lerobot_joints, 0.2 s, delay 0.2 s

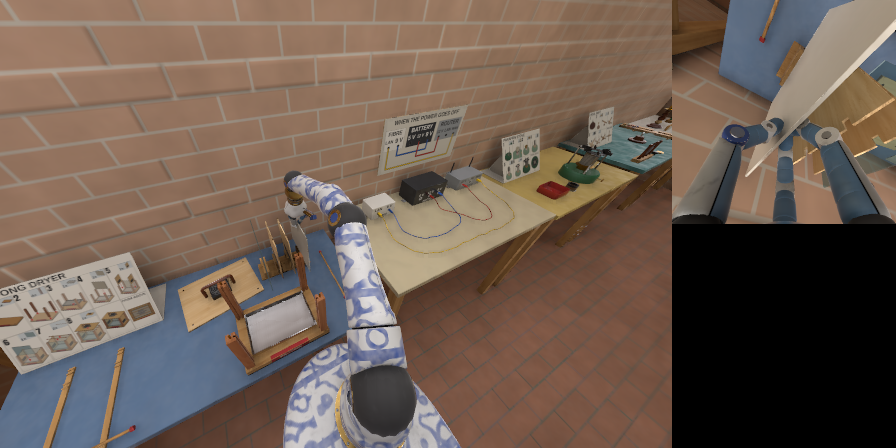R joints 23 67 44 48 -43 62 -80, 748 -76 961, 25 1 -97, 1 100 1, 0, tips 0 -9 146, 5 5 146, -5 5 145. Torso joints 586. Base. Camera 14 112 1617, 66 -35 -67, -47 -88 0
{"j1.pos": 23.2, "j2.pos": 67.2, "j3.pos": 44.0, "j4.pos": 47.8, "j5.pos": -43.0, "j6.pos": 62.4, "j7.pos": -79.9, "grip.pos": 0, "thumb_x.pos": 0.0, "thumb_y.pos": -8.6, "thumb_z.pos": 145.9, "index_x.pos": 4.7, "index_y.pos": 4.9, "index_z.pos": 145.7, "middle_x.pos": -5.1, "middle_y.pos": 5.0, "middle_z.pos": 144.7, "t1.pos": 585.5, "forward.pos": 0.0, "left.pos": 0.0, "turn_left.pos": 0.0}

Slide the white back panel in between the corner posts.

{"j1.pos": 22.3, "j2.pos": 64.9, "j3.pos": 44.7, "j4.pos": 44.1, "j5.pos": -41.4, "j6.pos": 67.6, "j7.pos": -81.6, "grip.pos": 26, "thumb_x.pos": 0.0, "thumb_y.pos": 19.5, "thumb_z.pos": 124.8, "index_x.pos": -26.2, "index_y.pos": -15.7, "index_z.pos": 113.8, "middle_x.pos": 25.6, "middle_y.pos": -14.2, "middle_z.pos": 114.9, "t1.pos": 585.6, "forward.pos": 0.0, "left.pos": -0.1, "turn_left.pos": 0.0}
